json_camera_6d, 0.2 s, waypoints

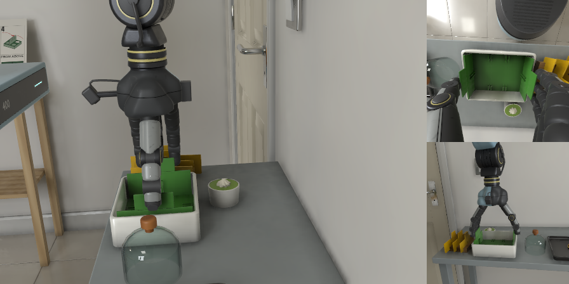R -96 51 790, 3 95 31, -6 -31 95, 151, tips 0 -88 177, 30 86 179, 0 86 178, -30 86 179. Camera 384, -4 -95 -32
{"arm": {"position": [-0.096, 0.051, 0.790], "rotation": [-0.998, 0.046, -0.051, -0.063, -0.311, 0.948], "gripper": 0.151, "thumb": [0.000, -0.088, 0.177], "index": [0.030, 0.086, 0.179], "middle": [0.000, 0.086, 0.178], "ring": [-0.030, 0.086, 0.179]}}

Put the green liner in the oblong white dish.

{"arm": {"position": [-0.096, 0.053, 0.790], "rotation": [-0.998, 0.045, -0.051, -0.063, -0.315, 0.947], "gripper": 0.137, "thumb": [0.000, -0.086, 0.178], "index": [0.030, 0.101, 0.173], "middle": [0.000, 0.085, 0.179], "ring": [-0.030, 0.101, 0.173]}}
